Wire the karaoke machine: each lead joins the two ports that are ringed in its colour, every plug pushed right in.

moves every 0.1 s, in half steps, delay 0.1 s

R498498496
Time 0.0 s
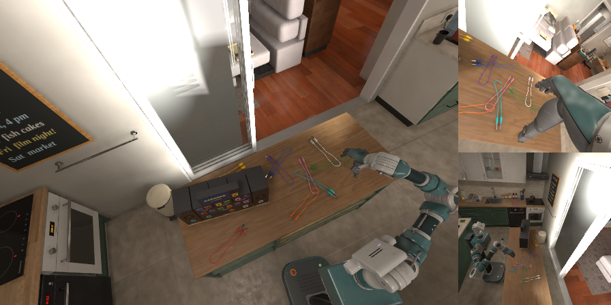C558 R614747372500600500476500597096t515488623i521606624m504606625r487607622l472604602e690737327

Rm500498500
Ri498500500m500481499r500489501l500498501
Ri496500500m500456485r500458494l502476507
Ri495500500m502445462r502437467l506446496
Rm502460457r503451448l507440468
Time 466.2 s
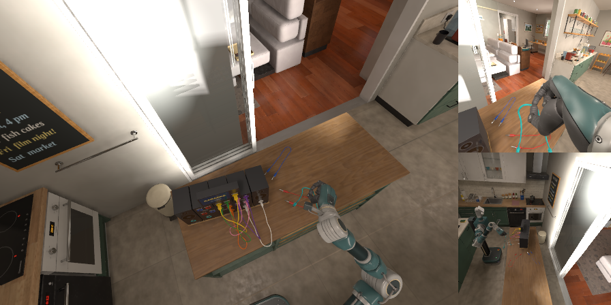C558 R558725336469579553559473576000t518538607i519551608m507545564r490543557l478542552e609749255

Rr500500501l501499501
hold
hold
B500503499
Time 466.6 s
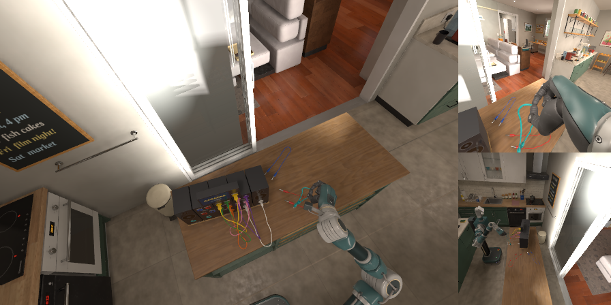C558 R558725336469579553559473576000t518538607i519551608m507545565r490542558l479541553e609749255

B500508496
B500515493
B499522490
B499529488
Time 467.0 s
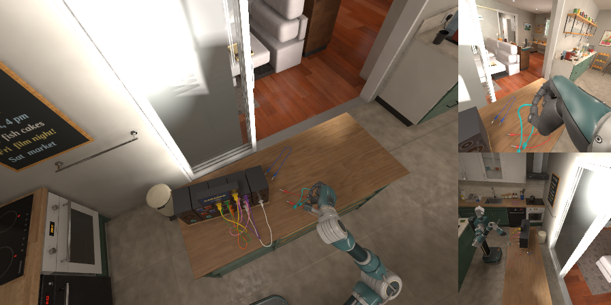C558 R558725335469579553560473575000t518538607i519551608m507545565r490542558l479541553e607748253

B499535485
B500541482
B500546480
R498500496 B500551478
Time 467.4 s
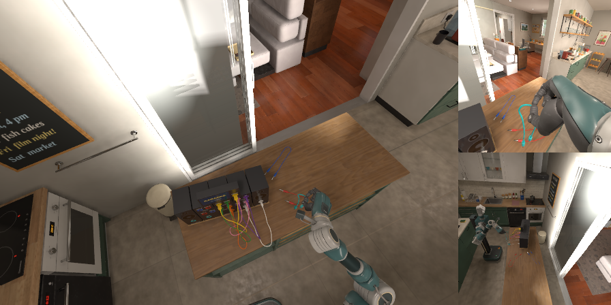C558 R551725328471579554563473573000t518538607i519551608m507545565r490542558l479541553e598748244

B500556476
B500561473
B500565471
B500568470
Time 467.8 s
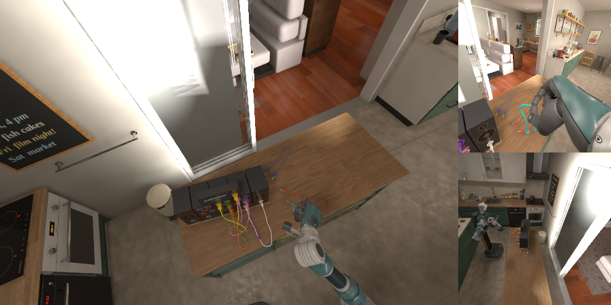C558 R540725317475579556568473568000t518538607i519551608m507545565r490542558l479541553e581749230

B500571469
B500574468
B500576467
B500577466
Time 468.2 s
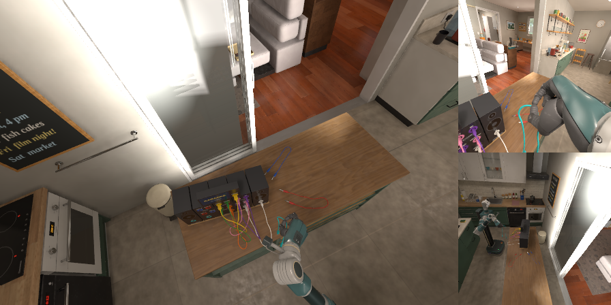C558 R526725304480579558574473562000t518538607i519551608m507545565r490542558l479541553e559749214

B500577466
B500578466
B501577466
B501577466
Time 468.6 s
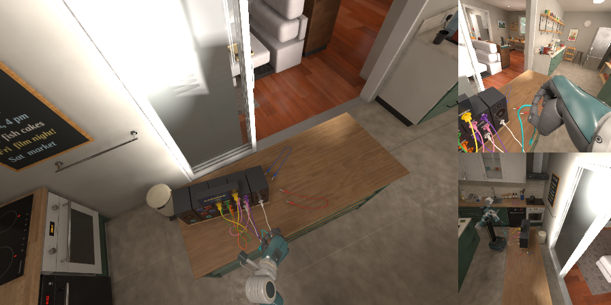C558 R508725291486579560579473554000t518538607i519551608m507545565r490542558l479541553e532749199

B501575467
B500573468
B500570469
B500567471
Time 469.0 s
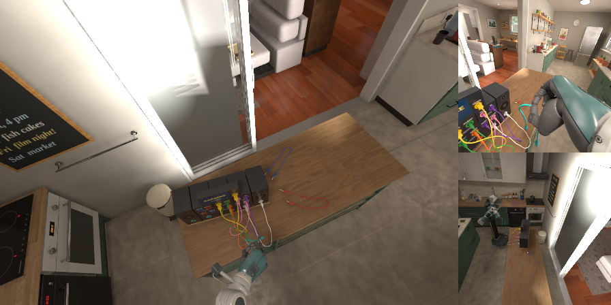C558 R490725281492579561584473547000t518538607i519551608m507545565r490542558l479541553e505749186

B500563473
B499558474
B499554476
B500549478
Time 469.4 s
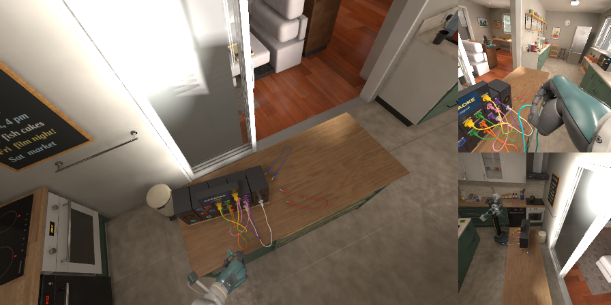C558 R474725274497579561588473540000t518538607i519551608m507545565r490542558l479541553e482749178

B500544481
B500538483
B499532486
B499526489
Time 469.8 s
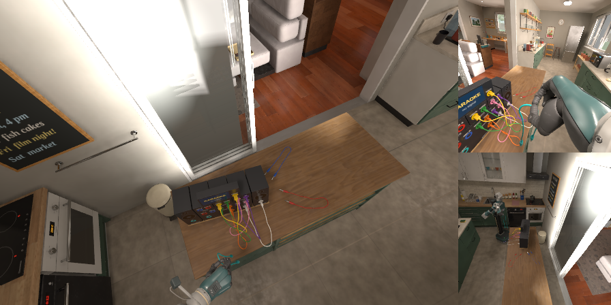C558 R462725269500579561590473535000t518538607i519551608m507545565r490542558l479541553e464749173

B499519492
B500512494
B500506497
hold
